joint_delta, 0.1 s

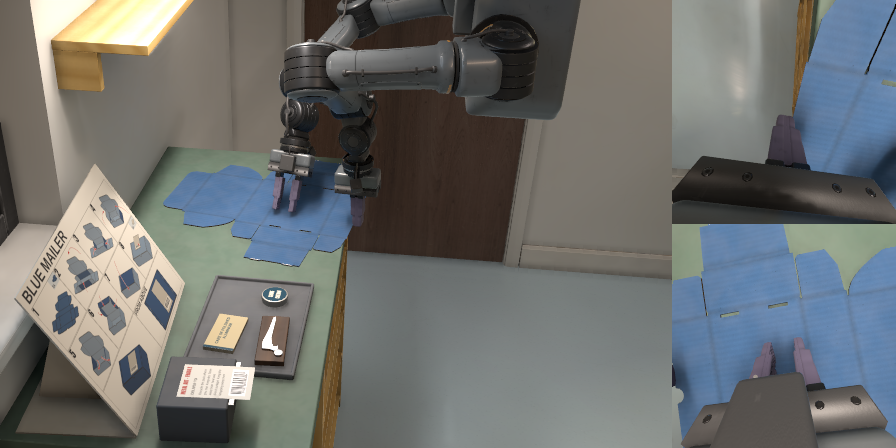R joints 69 28 -98 94 -44 -11 66, 465 14 20, 10 48 -87, 99 -16 2, 27. L joints 88 8 -123 114 -59 -12 93, 295 34 11, -5 0 -100, 99 -16 -5, 0. Torso joints 607. Base. Camera 223 1694 993, 6 -86 -51, -100 -9 3

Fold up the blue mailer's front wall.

R496497481506506497506503 L506498500503499477509500 B500500500
